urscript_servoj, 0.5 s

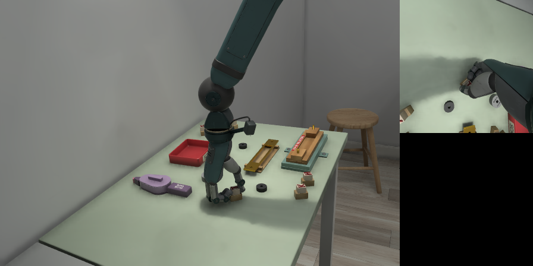R joints -6 45 106 30 -34, 494 41 25, -46 -39 -80, 61 51 -60, 10, tips 17 46 123, 23 70 98, 5 72 104. Torso joints 652. Base. Camera 313 731 473, 33 -86 -39, -94 -32 -10
servoj([-0.1089, 0.7793, 1.8465, 0.5152, -0.5861])
rq_move(228)
set_thumb([0.017, 0.046, 0.123])
set_index([0.023, 0.070, 0.098])
set_middle([0.005, 0.072, 0.104])
set_torso([0.652])
set_base([0.000, 0.000, 0.0000])

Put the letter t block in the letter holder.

servoj([-0.1091, 0.7621, 1.8507, 0.5290, -0.5859])
rq_move(255)
set_thumb([0.016, 0.057, 0.118])
set_index([0.023, 0.068, 0.098])
set_middle([0.005, 0.071, 0.104])
set_base([0.000, 0.000, 0.0003])
